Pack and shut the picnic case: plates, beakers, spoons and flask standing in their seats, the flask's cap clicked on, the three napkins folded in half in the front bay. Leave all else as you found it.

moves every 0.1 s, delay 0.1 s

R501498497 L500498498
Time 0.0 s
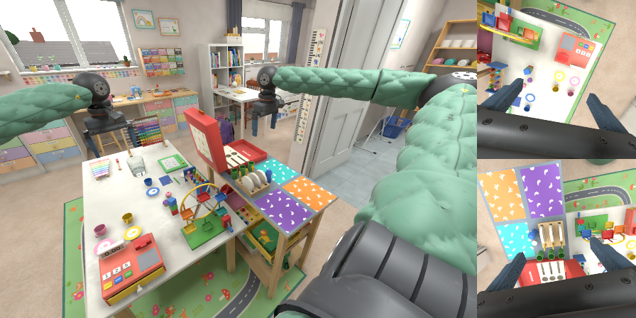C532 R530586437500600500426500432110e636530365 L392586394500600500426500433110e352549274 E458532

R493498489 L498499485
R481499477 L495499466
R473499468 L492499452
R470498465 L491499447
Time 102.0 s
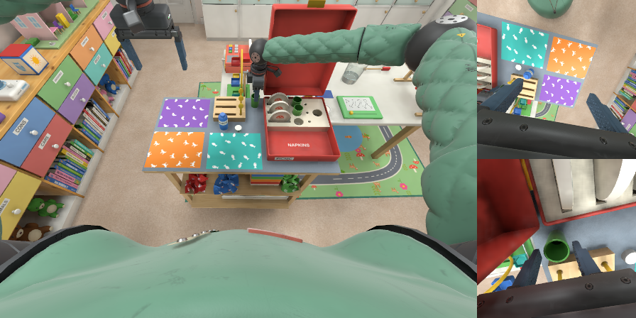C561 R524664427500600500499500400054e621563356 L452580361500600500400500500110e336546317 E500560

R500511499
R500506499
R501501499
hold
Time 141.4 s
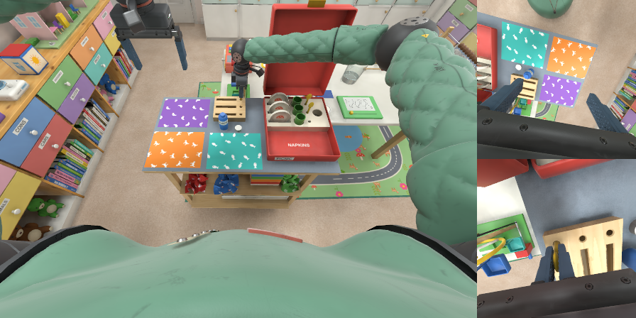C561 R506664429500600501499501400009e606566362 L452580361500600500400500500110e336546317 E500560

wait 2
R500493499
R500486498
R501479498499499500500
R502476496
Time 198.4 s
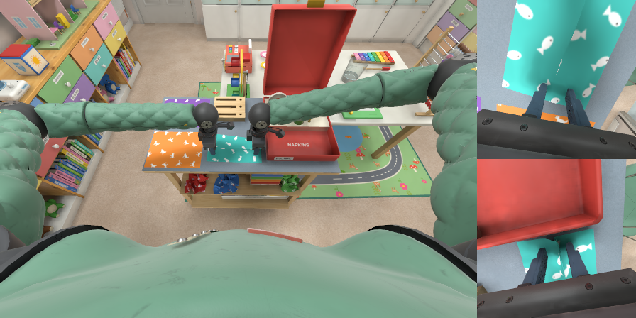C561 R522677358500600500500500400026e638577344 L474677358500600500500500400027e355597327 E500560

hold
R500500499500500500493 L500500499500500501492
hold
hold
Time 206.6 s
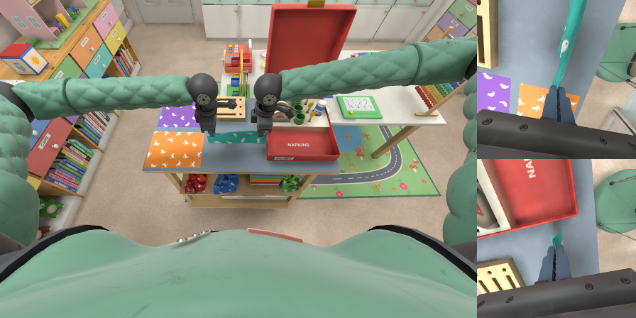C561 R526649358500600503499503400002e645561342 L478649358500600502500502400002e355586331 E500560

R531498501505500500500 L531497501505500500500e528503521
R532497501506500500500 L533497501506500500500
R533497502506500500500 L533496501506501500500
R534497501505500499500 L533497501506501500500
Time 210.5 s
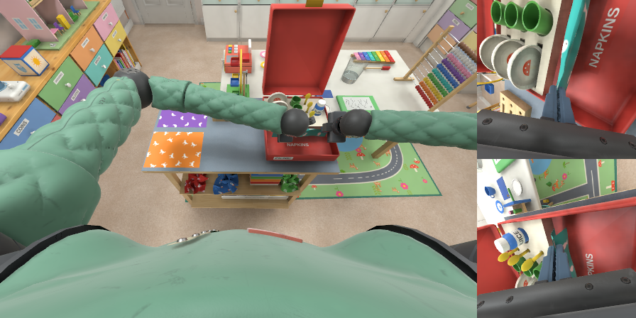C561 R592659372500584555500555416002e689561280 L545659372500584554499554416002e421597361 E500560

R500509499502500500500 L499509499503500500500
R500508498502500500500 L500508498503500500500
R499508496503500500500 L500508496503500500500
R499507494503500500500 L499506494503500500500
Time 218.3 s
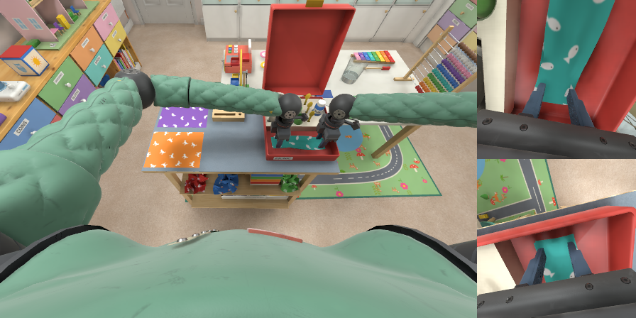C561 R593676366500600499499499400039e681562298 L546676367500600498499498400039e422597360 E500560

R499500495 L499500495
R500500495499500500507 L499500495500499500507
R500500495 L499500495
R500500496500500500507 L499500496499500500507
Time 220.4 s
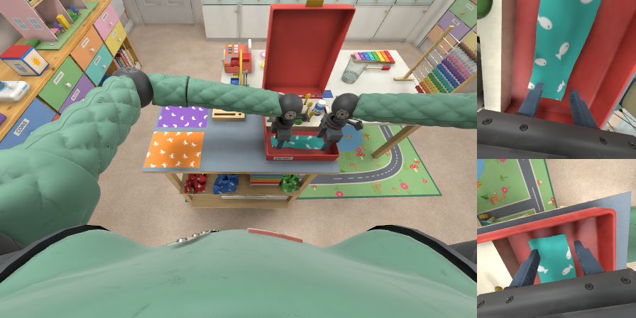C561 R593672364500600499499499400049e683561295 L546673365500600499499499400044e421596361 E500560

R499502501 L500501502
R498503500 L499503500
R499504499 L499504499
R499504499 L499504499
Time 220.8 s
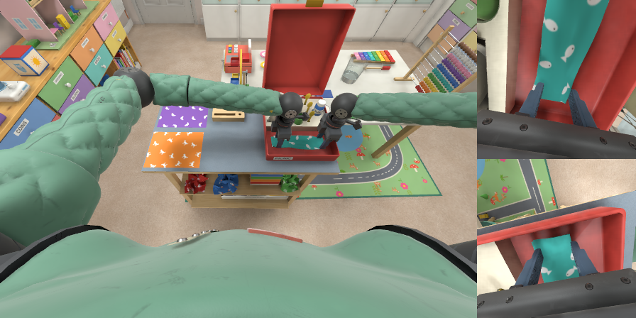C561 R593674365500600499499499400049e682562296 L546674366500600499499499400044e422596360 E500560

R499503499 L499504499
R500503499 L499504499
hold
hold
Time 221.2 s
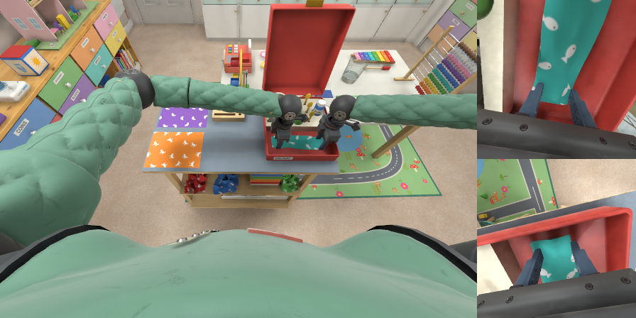C561 R593676365500600499499499400049e682562297 L546676366500600499499499400044e422597360 E500560

hold
R500501499 L499502499
R500501499500500500504 L499502499500500500505
hold
hold
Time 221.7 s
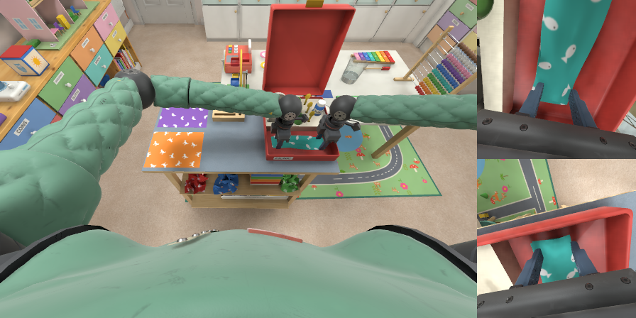C561 R594676366500600500499500400052e682562297 L546676367500600500499500400044e422598361 E500560

hold
R500501499500500500505 L499502499500500500505
R500501498 L499502498
R499501496499500499504 L499502496500500500505
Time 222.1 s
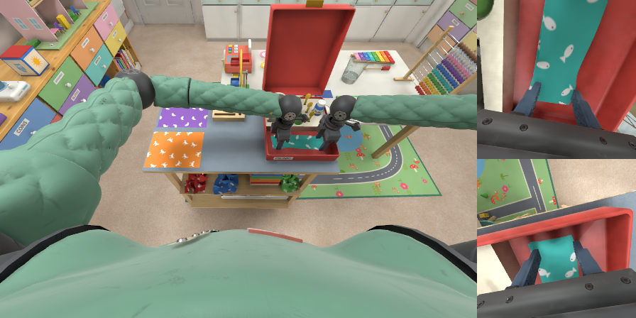C561 R594676366499600500499500400057e682563297 L546676367500600500499500400053e422598361 E500560

R499501495 L499502495
R500501495500500500504 L498502495500500500505
R500501495 L498502495
R499501495499500500504 L499502495500500500505
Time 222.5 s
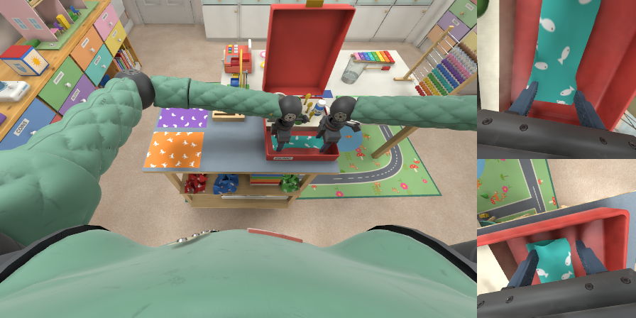C561 R594676365500600500499500400065e682563296 L546676365500600500499500400062e422598360 E500560

R499501495e498499505 L499502495
R499501495499500500504 L498502496499500500505
R499501495 L498502496
R499501496499500500504 L498502496500500500504
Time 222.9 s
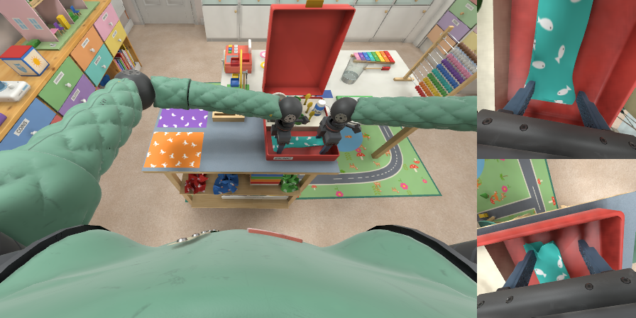C561 R593676363500600500500500400073e683562296 L546676364501600500499500400072e422598360 E500560

R500501496 L499502495
R500501496 L499502496
hold
R499501497
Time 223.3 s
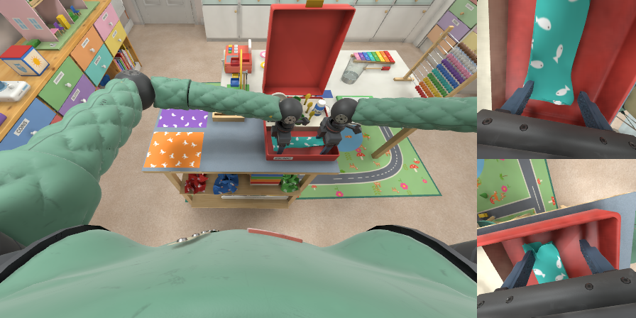C561 R594676363499600500500500400078e683562295 L546676363501600501499501400076e422598360 E500560

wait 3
R500496498 L498498497
R500492498499500499500 L498495497
R499488499499500499500 L498491498
R499487499499500499487 L498489499499500501497
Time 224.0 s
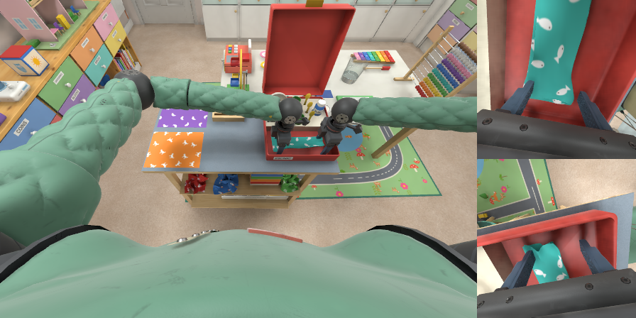C561 R594675362500600500500500400077e683562294 L546675362500600500499500400076e421598360 E500560

R499490502 L498489500499500501497
R499495505500500500472 L498492500499500500492
R499498507 L498496502
R499499508500500500486 L499498504
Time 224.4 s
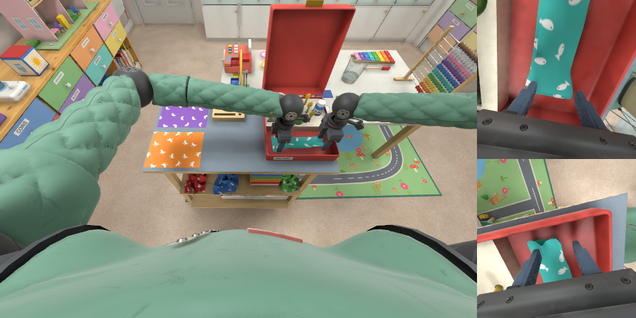C561 R593671363500600499500499400048e683561295 L545672363500600499499499400065e421596361 E500560

R499499508 L500501503
R499499507 L500503500
R499501503 L499504499
R500504500 L499504499
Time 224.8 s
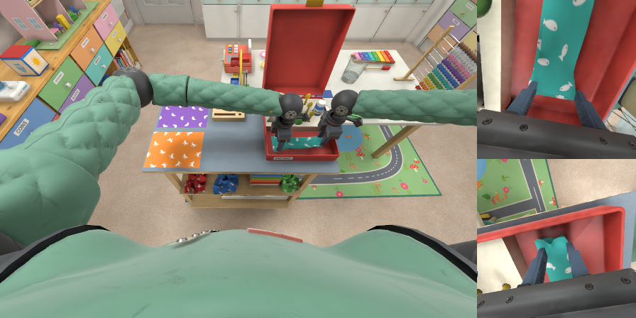C561 R593672367500600499500499400034e682561296 L546673364500600499499499400065e421596360 E500560

R500506499 L499504499
R499505500e495501509 L499504499
R499504500 L499504499
R499504499 L499503499
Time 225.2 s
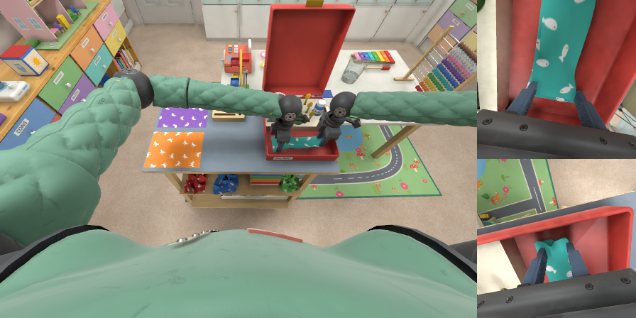C561 R593674367500600499500499400034e681561298 L545675364500600499499499400065e421597360 E500560

R499505498 L499503499
R499503499 L499503499
R500502499
hold
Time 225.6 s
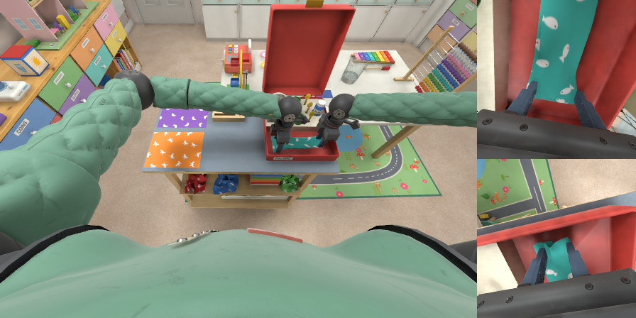C561 R594676368500600499500499400034e681562299 L546676364500600499499499400065e421598360 E500560

hold
R499502498499500500504
R499502497499500500509
R500502496
R500502495500500499508
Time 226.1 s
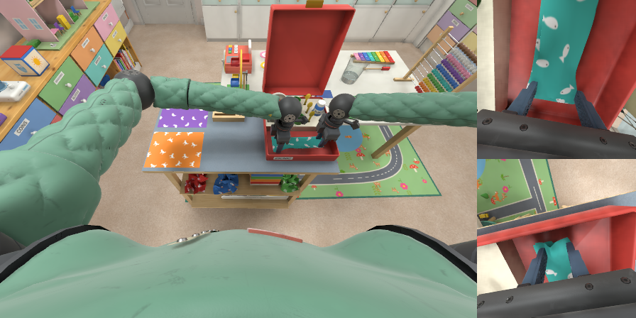C561 R594676368500600499500499400039e681562299 L546676365500600500499500400064e422598360 E500560

R500502495
R499502496
R500502496499500500500
R500502497
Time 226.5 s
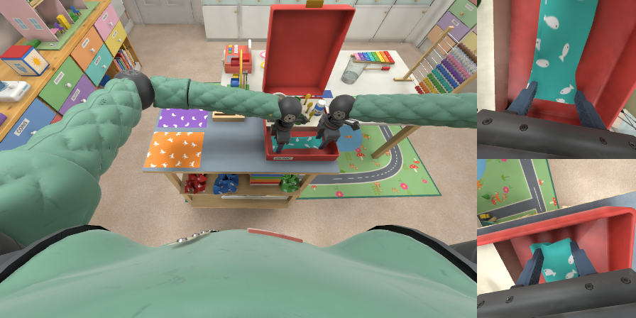C561 R594676367501600500499500400047e681562298 L546676364500600500499500400064e422598360 E500560

hold
hold
R500502497499500500503 L499502498499501500500
R501502496499499500506 L498502498
L497502499499501500500
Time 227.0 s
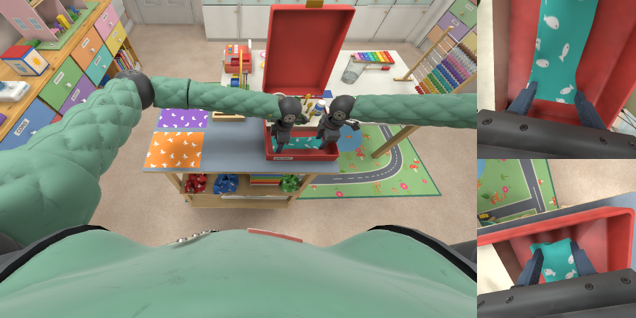C561 R594676366500600500500500400047e682562298 L546676364500600500499500400065e422598360 E500560

R502502496499498499508 L497502499499502500500
R502502496499498499500
L497502499
R501502497499499500500
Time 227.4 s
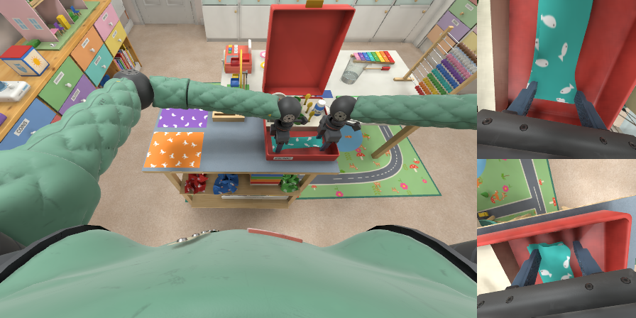C561 R594676365500600500502500400056e682562297 L545676364500600500497500400065e421598360 E500560

hold
hold
hold
R500502499499500499503 L498502500
R500502499499500499506 L497502501
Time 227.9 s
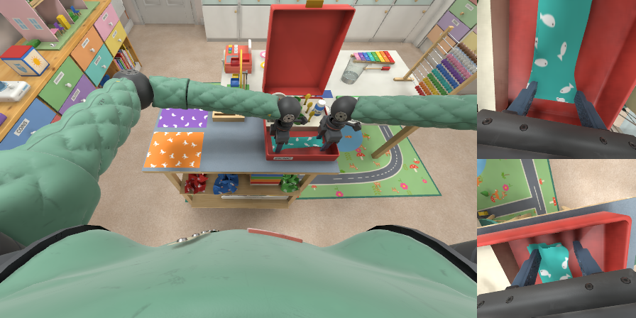C561 R594676365500600500503500400056e682562296 L545676364500600500497500400065e421598360 E500560

R500502500 L497502502
R501502500499500500503 L498502503
R501502501 L498502503
R501502501499501499503 L498503503
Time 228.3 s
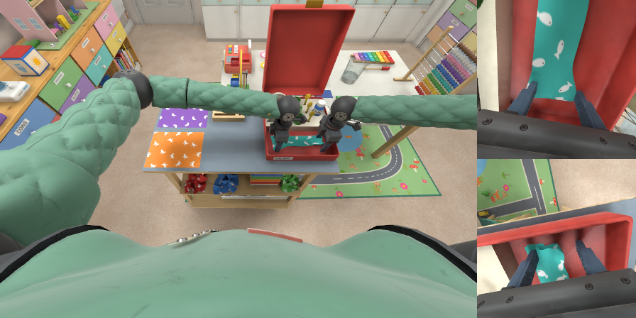C561 R595676366500600500503500400065e682562297 L545676366500600500497500400064e421598361 E500560

R500502501 L498503503
L498502503
R500502500498500500500
hold
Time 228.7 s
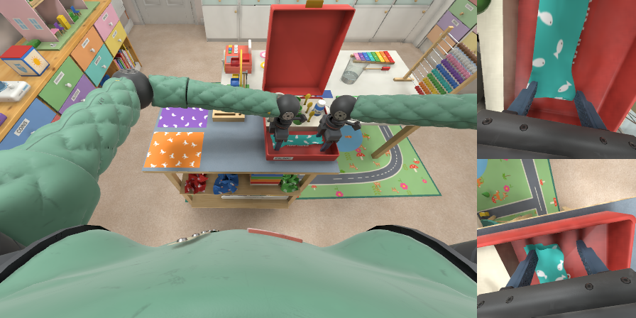C561 R595676366501600500503500400067e682562297 L545676367500600500497500400064e421597361 E500560

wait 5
R500502499
R500502500 L499503500
R500502501 L499503501
L498503501
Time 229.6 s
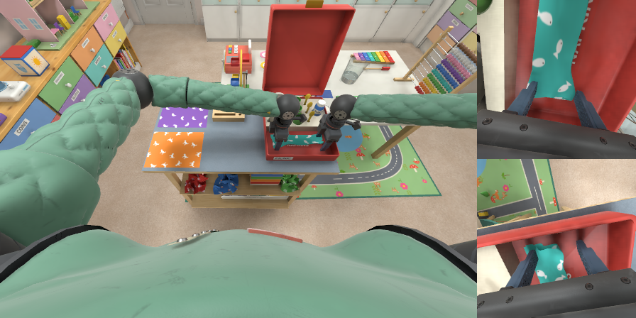C561 R595676367500600500503499400068e682562298 L545676368500600500497500400064e421597361 E500560

R500502500 L498503501
R500502500 L498503501
R500502501 L499503501
R500502501 L499503501
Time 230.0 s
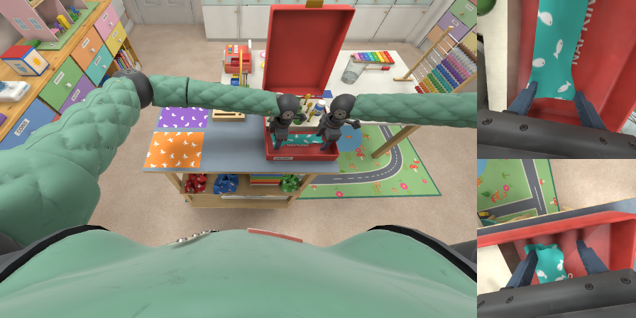C561 R595676368500600500503499400067e682562298 L545676368500600500497500400064e421597361 E500560

L499503501
R500502500 L498503501
R500502500 L498503501
R500502501
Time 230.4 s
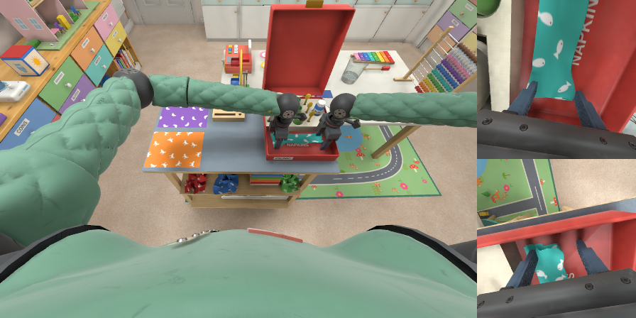C561 R595676368500600500503500400068e681562298 L545676369500600500497500400064e421597361 E500560

L499503501
R500502500
hold
hold
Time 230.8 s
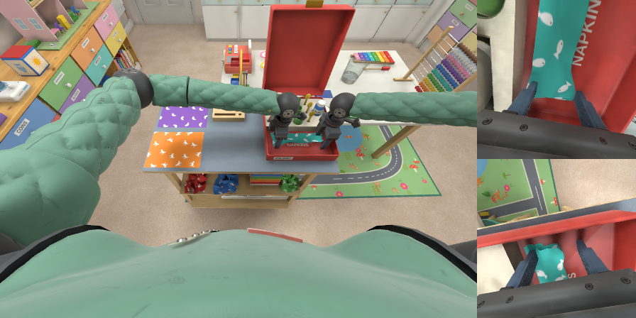C561 R595676369500600499503499400068e681562299 L545676370500600500497500400064e421597361 E500560

hold
R500500499 L498501499
R500498499 L498498499
R499493499 L499494499
R499489499 L499490499
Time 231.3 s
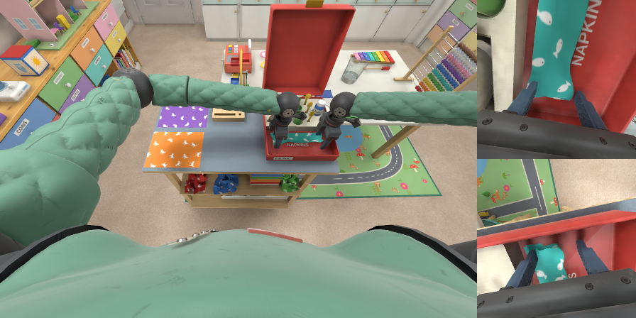C561 R595676369500600499503499400068e681562298 L545676370500600499497499400065e421597360 E500560

R499487500 L502487499
R499488501500500500483 L505488501500501500487
R499492503 L511492503
R499497505500500500466 L514497504500500500475
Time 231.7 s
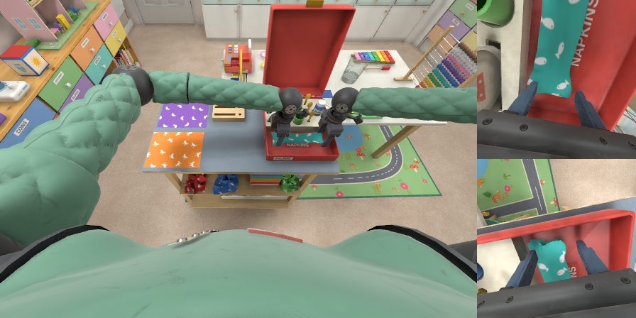C561 R595671369500600499503499400063e682561297 L546672370500600499496499400053e422595361 E500560

R499499507e494500511 L516499504
R499500507e494500511 L516499505
R499501505e495502509 L512501503
R499502502e495504508 L508503501
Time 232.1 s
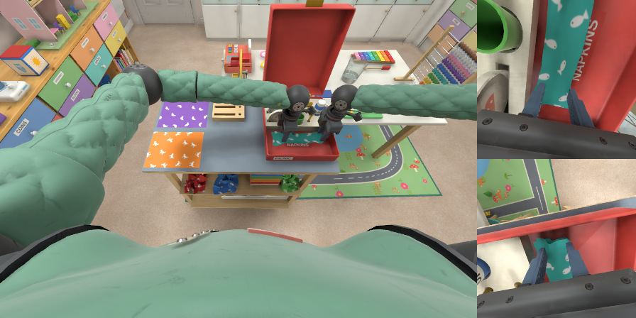C561 R594672372500600498503498400034e680560299 L553671372500600498496498400039e428595362 E500560

R499504500e496503507 L503505500
R499505500 L500504500
R499505499 L499505499
R499504499 L499505499
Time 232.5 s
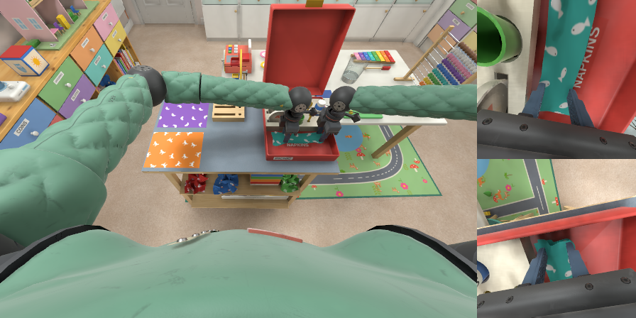C561 R594674373500600498503498400034e680561300 L555674373500600499496499400039e431596362 E500560

hold
hold
hold
hold
R499499497500500500506
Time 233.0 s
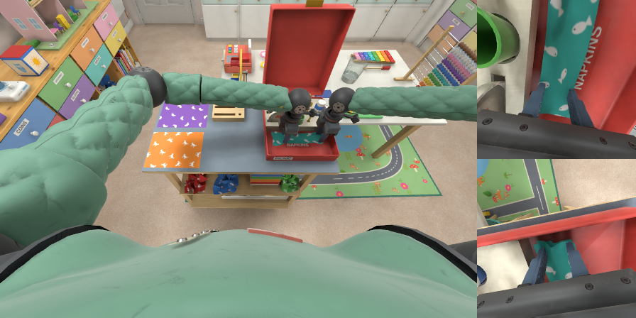C561 R594675373500600499503499400034e679561301 L555675373500600499496499400039e431597361 E500560

R499499496 L499499499
hold
R499500498 L499500499
R499501499 L499501499
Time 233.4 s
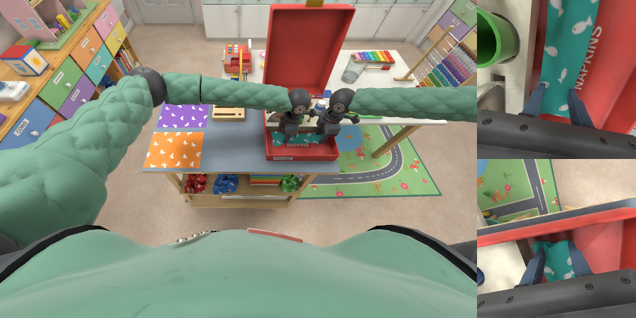C561 R594675372500600499503499400040e680561300 L555675373500600499496499400039e431597361 E500560

R499502499 L499502499
R499502499 L499501499
R500502499 L499502499
hold
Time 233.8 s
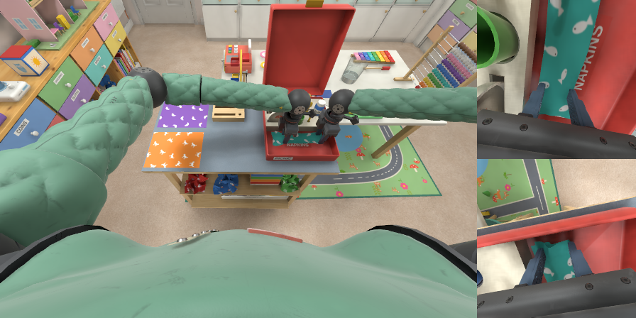C561 R594676373500600499503499400040e680562301 L555676373500600499496499400039e431597361 E500560

R499502499500500499504 L499502499500500500504
R499502498 L499502498
R500502497499500500505 L499502497499500500504
R500502497 L499502497
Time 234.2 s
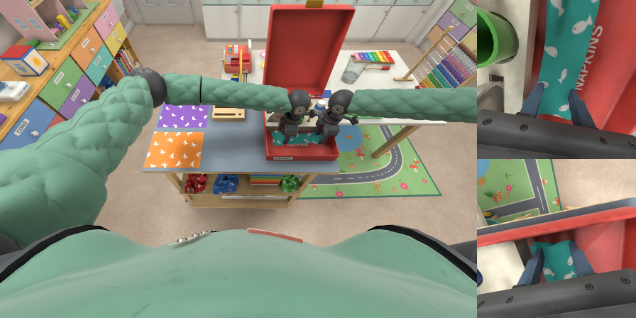C561 R594676373501600499503499400047e680562301 L555676373500600499496499400046e431597362 E500560

R500502497499500500503 L499502497500500500504
R500502496 L499502496
R500502496499500499503 L499502496499500500504
R500502496 L499502496
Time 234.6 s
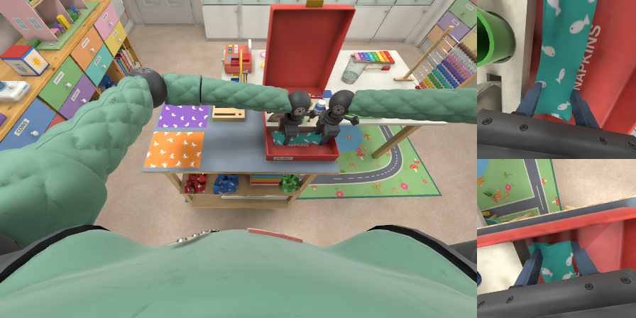C561 R595676372500600499502499400053e680562300 L555676372500600500496500400054e431597362 E500560

R499502496 L499502496
R500502496499500500500
hold
hold
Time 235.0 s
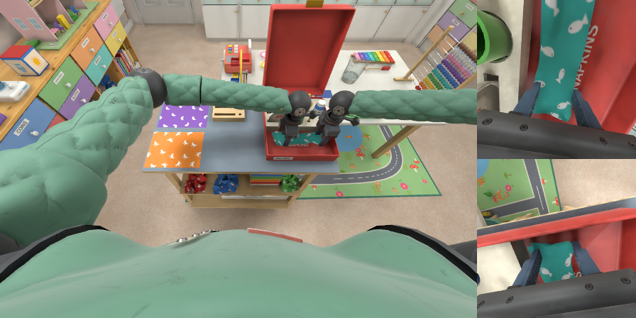C561 R595676371500600500502500400053e680562300 L555676371500600500497500400054e431597361 E500560

R499502498
hold
R499500498 L499500498
R499497498 L499497498
R499493498 L499490499
R499489499 L498484499
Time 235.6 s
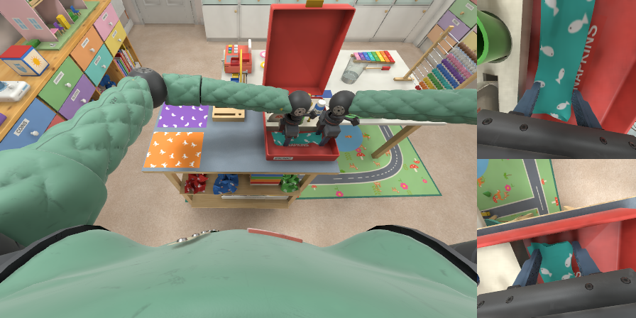C561 R594676371500600499502499400053e680562300 L555676371500600499497499400054e431597361 E500560

R496487500 L496481499500500500500
R492488501500500500485 L493483500500500500491
R487493503 L488489503
R483497505500500500469 L483496504500500500482
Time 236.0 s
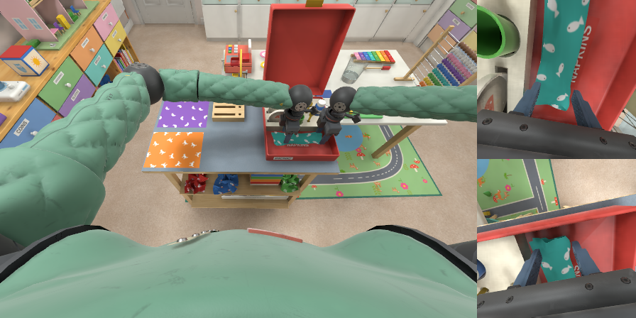C561 R593672371500600499502499400053e680561299 L553669371500600499497499400054e429594362 E500560

R481499506e487500522 L482499503
R482499505e488500520 L483499503
R486500504 L487500502
R491502502 L491501501
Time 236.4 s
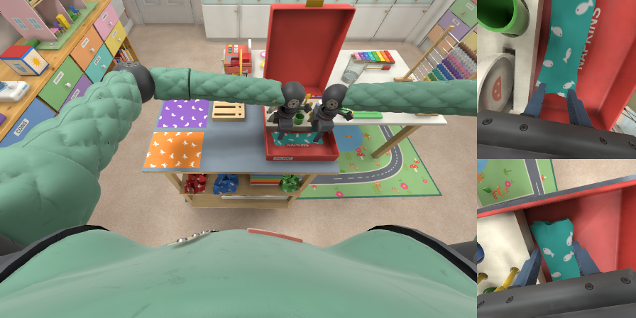C561 R586671374500600499503499400053e677560306 L547669373500600499497499400036e423593362 E500560

R495503501 L495501500
R498504499 L497501499
R499504499 L499501499
R499504499 L499501499
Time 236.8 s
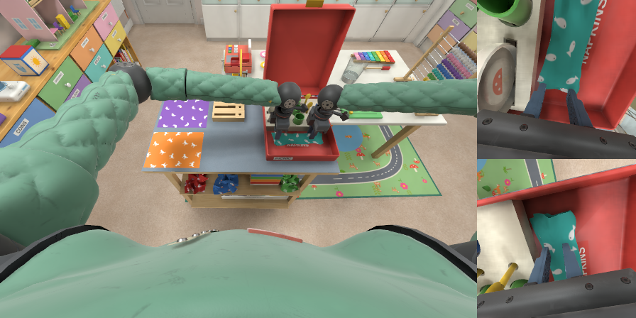C561 R584673374500600499502499400022e675562308 L544669373500600499497499400036e421593361 E500560

hold
hold
hold
R499501499
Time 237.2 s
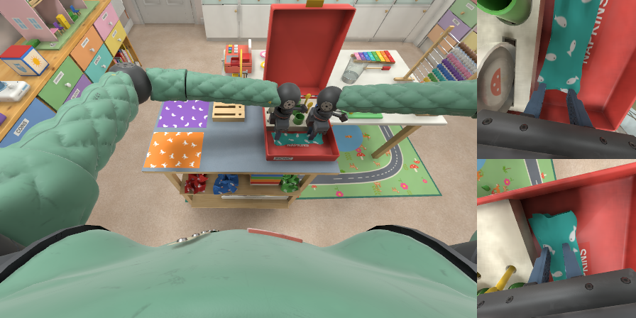C561 R584675374500600499502499400022e675562309 L544670373500600499497499400036e421593361 E500560

R499504499
R499504499
R500503499
hold
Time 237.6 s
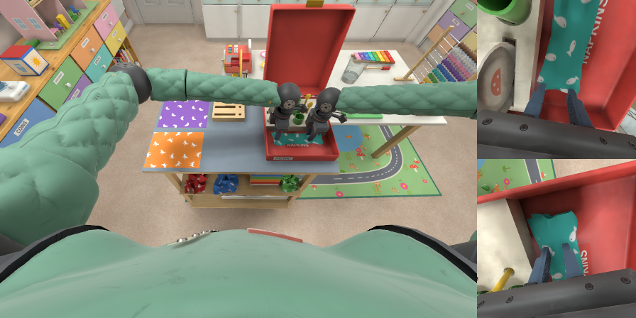C561 R584676375500600499502499400022e674563309 L544670373500600499497499400036e421593361 E500560

R500503499500500500504
R500503498
R500503497499500499506
R500503497
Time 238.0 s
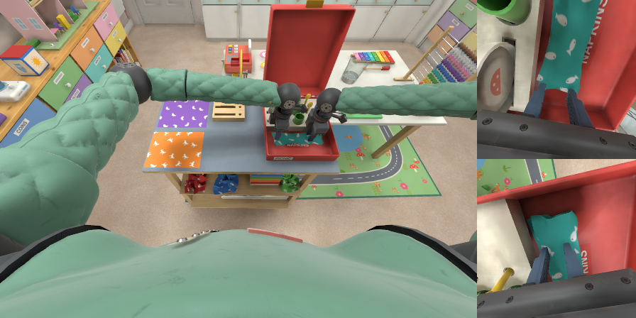C561 R584676375500600499503499400028e675563309 L545670374500600499497499400036e421593362 E500560

R500503497500500500504
R500503496
R500502496499500500503
R499502495
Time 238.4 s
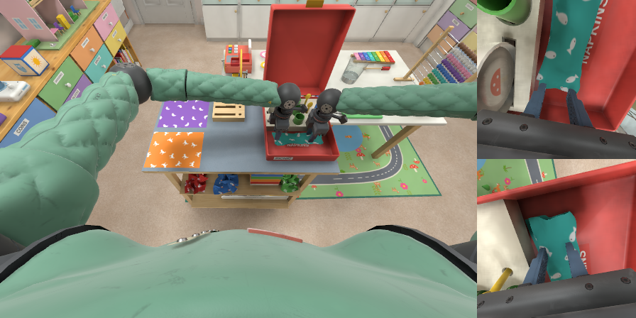C561 R584676374500600500503500400035e675563308 L545670374500600499497499400036e421593361 E500560

R499503496499500499504
R500503495
R500503496499500500503
R500502496
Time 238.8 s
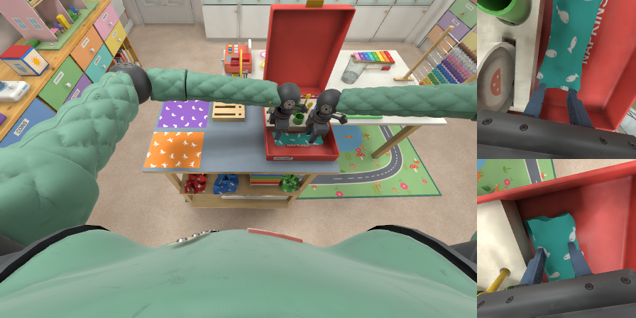C561 R584676373500600499503499400042e675563308 L545670374500600499497499400036e421593361 E500560

R499502496
hold
hold
hold
R500501497 L500499497500500500496
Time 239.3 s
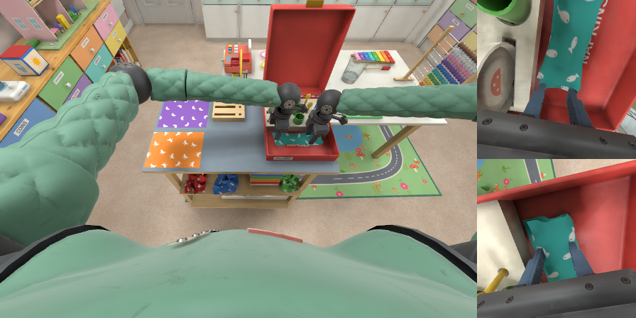C561 R584676373500600499503499400042e675563308 L544670374500600499497499400036e421593361 E500560

R500498497 L500499495
R500492498 L500499494
R500485499 L500498494
R502482497 L500498494
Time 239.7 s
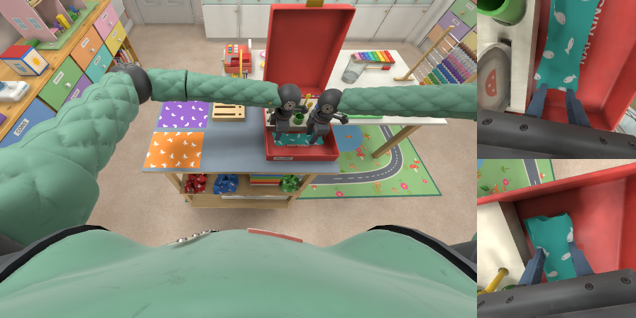C561 R584674372500600499503499400042e676563307 L545670372500600499496499400032e421594361 E500560

R505485495500500499495 L500498494
R511491492 L500499494
R516496490500500500490e507495489 L500499494
R517498489e508496487 L501499495
